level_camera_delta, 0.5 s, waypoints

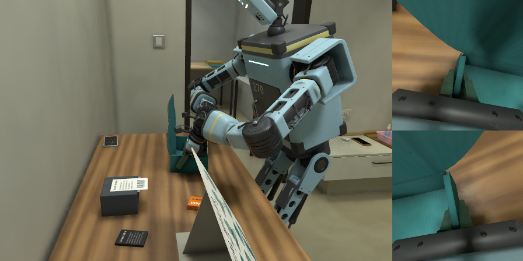R -34 532 1297, -47 88 1, 3 0 100, 9. L -55 516 1074, -50 87 2, 4 0 100, 16. Base. Camera 1333, 1 33 95, 100 -2 0

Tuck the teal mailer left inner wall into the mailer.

R500501503500500501497 L498501495497499500490
